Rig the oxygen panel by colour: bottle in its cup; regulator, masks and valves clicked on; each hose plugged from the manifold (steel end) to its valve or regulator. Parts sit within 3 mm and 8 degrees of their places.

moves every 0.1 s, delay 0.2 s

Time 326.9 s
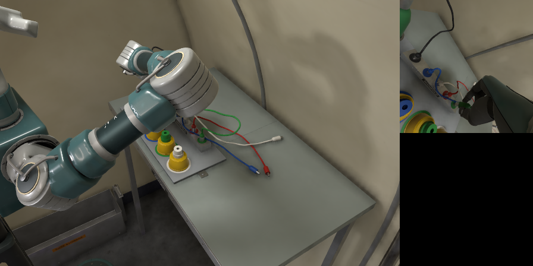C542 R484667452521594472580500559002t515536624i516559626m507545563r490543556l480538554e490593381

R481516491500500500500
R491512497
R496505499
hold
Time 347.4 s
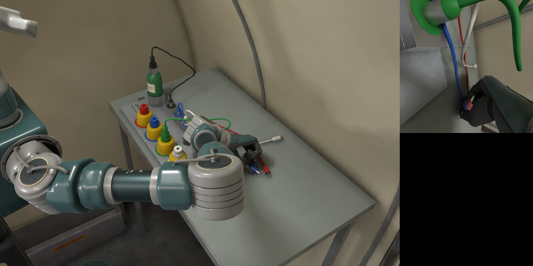C542 R538699424550577462562499579004t514534625i515561627m506544574r490540566l479539560e504625349

R499501498t503518493i504480491m500500497r500500498l500501498
R499496498t504528487i506470485r500500497l500500497
R498491498t505530486i507467483m500500497l501500497
R498485499t504527488i505472486m500500497r500500497l501500497
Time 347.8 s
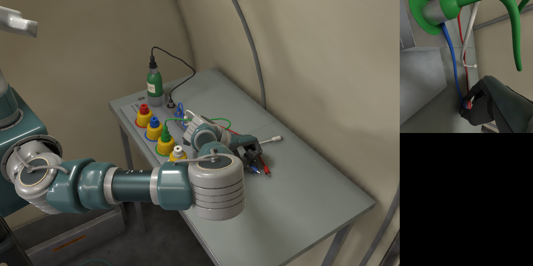C542 R538698424550578462562499579001t514536624i516559626m506544573r490540565l479539559e504625348

R498482500t503519493i503479492m500500497r500500497
R499482500t503514495i503485494m500500497l500500498
R499488500m500500497r500500497l500500498
Ri503484494m500500497l500500498
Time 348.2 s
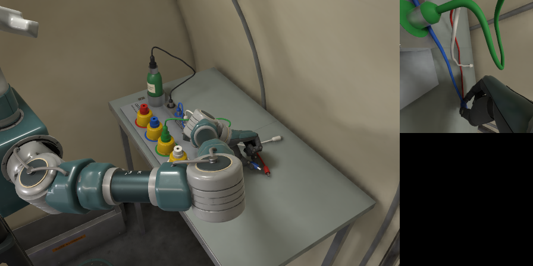C542 R538693424550578461562499579001t514536624i516558626m506544569r490540562l479539555e503623347

Rm500500497r500500497l500501498
hold
Rm500500497r500501498l500501498
hold
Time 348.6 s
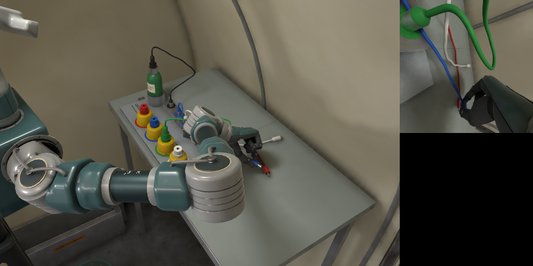C542 R538691424550578461562500579001t514535624i516558626m506544566r491540559l479540553e503622346

hold
Rm500501499r499501499l500501499
R499500500
hold
Rr500502499l500501500
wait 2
Rl501498502
hold
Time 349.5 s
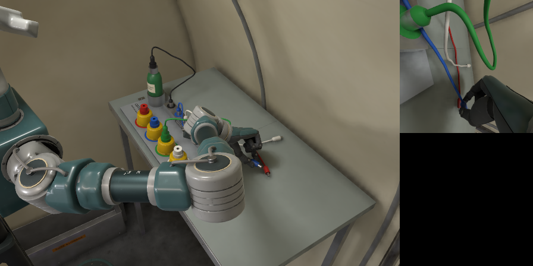C542 R538691424550578461562500579002t514535624i516558626m506545563r490543556l478541552e503622346

hold
Rl502498502
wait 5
R500488503502503500500
R502476506505507501500
R505466512508511501500
R507467515510514501500
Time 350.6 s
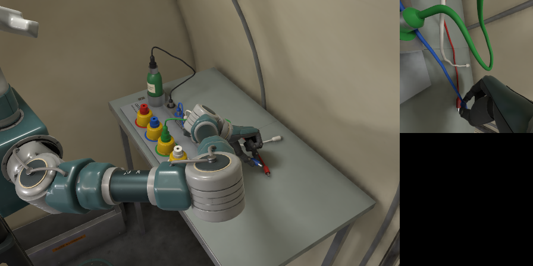C542 R538689424548578461564498577002t514535624i516558626m506545563r490543556l480538554e503622346

R508473519511516500500
R508481521511516500500e501493524
R507488523512516500500e501494527
R505490524512516501500
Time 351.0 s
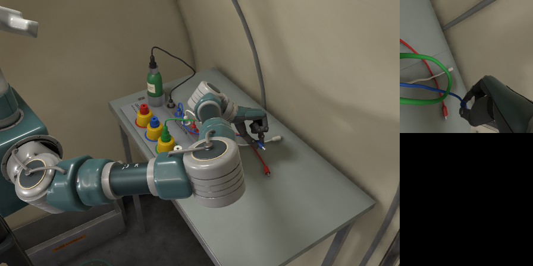C542 R541677431540584464578489562002t514535624i516558626m506545563r490543556l480538554e503618351

R502492524512517501500
R500492523512517501500
R498493522512516500500
R497494521512516500500
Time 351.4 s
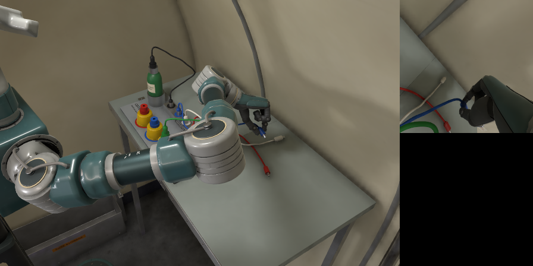C542 R543674441532590470590482540002t514535624i516558626m506545563r490543556l480538554e503616362

R496495520512516500500
R495495520512516501500
R494494520512516501500
R494495520511517501500
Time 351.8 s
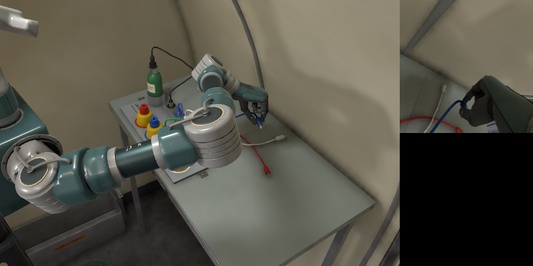C542 R543672449526594479596477515002t514535624i516558626m506545563r490543556l480538554e503617372

R493496520511517501500
R492495520512516500500
R491495519512516500500
R490495518512516501500
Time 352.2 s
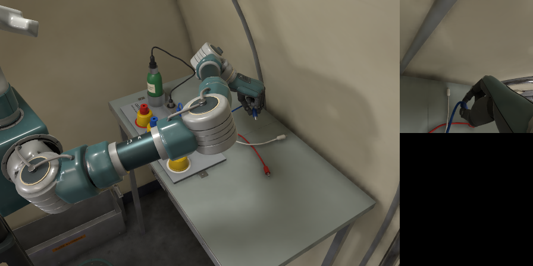C542 R540670458521597489597478489002t513535624i516558626m506545563r490543556l480538554e502618382

R486494518512516501500
R482494517512516501500
R478494514512517500500
R475494510511517501500e492496515
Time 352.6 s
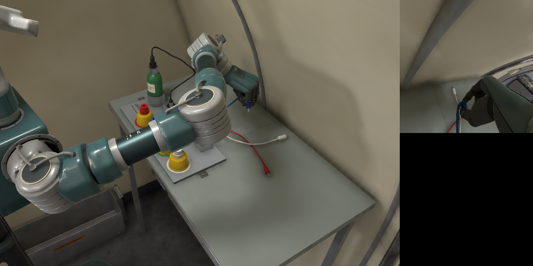C542 R536668466519598501592483464002t513535624i516558626m506545563r490543556l480538554e499619390

R473494508511516501500e490487512
R473494506512516501500e489481511
R472495506512516501500e488480510
R472495506512516501500e487480510
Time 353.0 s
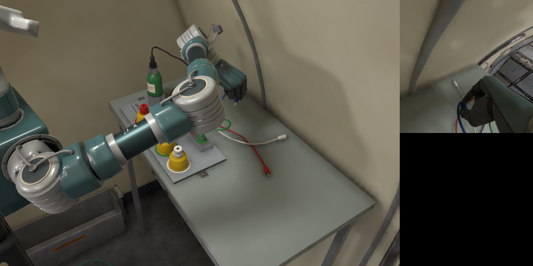C542 R527666471520597513581491442002t513535624i516558626m506545563r490543556l480538554e496617396

R472496506511516501500e485480511
R473495506511517501500e485481511
R473495506512517501500e489488509
R472495506512516501500e493495508
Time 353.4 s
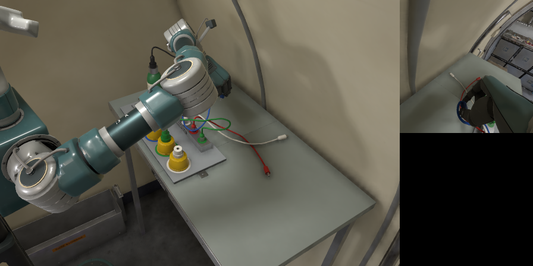C542 R516665474524594524565503424002t513535624i516558626m506545563r490543556l480538554e491609400

R472496506512516501500
R472495506512516501500
R472496504512517501500
R471496502512516501500
